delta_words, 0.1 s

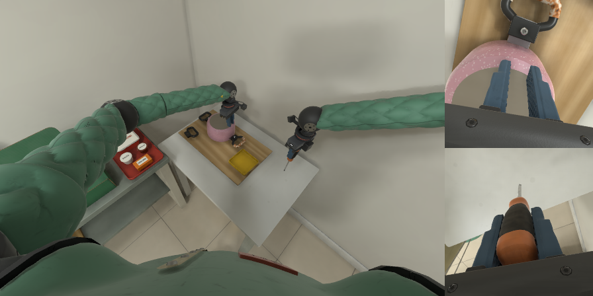R 303 658 445, 0 100 0, 83 0 56, 29. L 45 770 733, 10 99 -10, -62 -2 -78, 20. Base. Head 5 53. Camera 1661, 0 81 59, 100 0 0

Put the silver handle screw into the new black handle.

R up 1 near 1 close 29 L right 8 near 8 tipaway 3 cw 25 B500500500 E500500
